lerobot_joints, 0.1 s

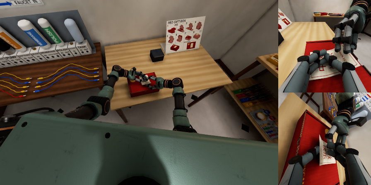R joints 10 -5 83 56 -74 -48, 539 -6 114, 28 84 -45, 61 21 77, 16, tips 0 -18 146, 12 15 146, -12 15 146. L joints 29 -1 51 68 -78 -7, 589 19 101, 13 -91 -39, -99 -14 -1, 0, tips 0 7 145, 12 -3 146, -12 0 144. Torso joints 756. Base. Camera 115 8 738, 46 5 -89, 12 -99 0
{"right_j1.pos": 10.0, "right_j2.pos": -4.9, "right_j3.pos": 82.6, "right_j4.pos": 56.1, "right_j5.pos": -74.2, "right_j6.pos": -48.1, "right_grip.pos": 13, "right_thumb_x.pos": 0.0, "right_thumb_y.pos": -18.4, "right_thumb_z.pos": 145.7, "right_index_x.pos": 11.5, "right_index_y.pos": 14.6, "right_index_z.pos": 146.2, "right_middle_x.pos": -11.5, "right_middle_y.pos": 14.7, "right_middle_z.pos": 145.8, "left_j1.pos": 29.0, "left_j2.pos": -0.6, "left_j3.pos": 50.5, "left_j4.pos": 68.1, "left_j5.pos": -78.0, "left_j6.pos": -7.1, "left_grip.pos": 0, "left_thumb_x.pos": 0.0, "left_thumb_y.pos": 7.0, "left_thumb_z.pos": 145.2, "left_index_x.pos": 11.5, "left_index_y.pos": -2.7, "left_index_z.pos": 146.3, "left_middle_x.pos": -11.5, "left_middle_y.pos": -0.1, "left_middle_z.pos": 144.1, "t1.pos": 756.2, "forward.pos": 0.0, "left.pos": 0.0, "turn_left.pos": 0.0}

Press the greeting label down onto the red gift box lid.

{"right_j1.pos": 10.0, "right_j2.pos": -5.0, "right_j3.pos": 83.2, "right_j4.pos": 56.0, "right_j5.pos": -74.6, "right_j6.pos": -47.6, "right_grip.pos": 17, "right_thumb_x.pos": 0.0, "right_thumb_y.pos": -21.6, "right_thumb_z.pos": 144.7, "right_index_x.pos": 11.5, "right_index_y.pos": 15.8, "right_index_z.pos": 146.2, "right_middle_x.pos": -11.5, "right_middle_y.pos": 16.2, "right_middle_z.pos": 145.9, "left_j1.pos": 28.9, "left_j2.pos": -0.5, "left_j3.pos": 49.3, "left_j4.pos": 67.3, "left_j5.pos": -77.6, "left_j6.pos": -7.5, "left_grip.pos": 0, "left_thumb_x.pos": 0.0, "left_thumb_y.pos": 4.3, "left_thumb_z.pos": 144.2, "left_index_x.pos": 11.5, "left_index_y.pos": -0.5, "left_index_z.pos": 145.2, "left_middle_x.pos": -11.5, "left_middle_y.pos": -1.7, "left_middle_z.pos": 145.5, "t1.pos": 755.6, "forward.pos": 0.1, "left.pos": -0.2, "turn_left.pos": 0.0}
